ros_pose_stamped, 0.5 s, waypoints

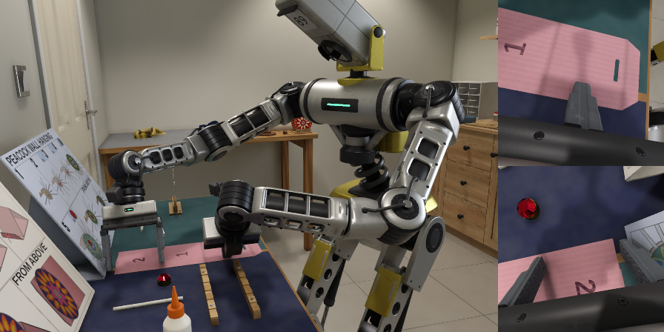R 633 -93 17, 15 42 -90, 91 -41 -4, 96. L 459 -5 17, -26 -60 -76, -91 41 0, 0. Base. Camera 898 688 399, -57 -79 -23, -80 60 -4
right_pose: {position: {x: 0.6329, y: -0.0928, z: 0.0171}, orientation: {x: -0.820, y: -0.525, z: -0.181, w: 0.139}}
right_gripper: {position: 0.0958}
left_pose: {position: {x: 0.4591, y: -0.0053, z: 0.0165}, orientation: {x: 0.509, y: -0.786, z: 0.192, w: 0.292}}
left_gripper: {position: 0.0000}
base: {forward: 0.0000, left: 0.0000, turn_left: 0.000}

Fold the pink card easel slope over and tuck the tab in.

right_pose: {position: {x: 0.6253, y: -0.0896, z: 0.0251}, orientation: {x: -0.820, y: -0.525, z: -0.175, w: 0.144}}
right_gripper: {position: 0.0950}
left_pose: {position: {x: 0.4592, y: -0.0054, z: 0.0066}, orientation: {x: 0.514, y: -0.786, z: 0.187, w: 0.288}}
base: {forward: -0.0006, left: 0.0000, turn_left: 0.000}
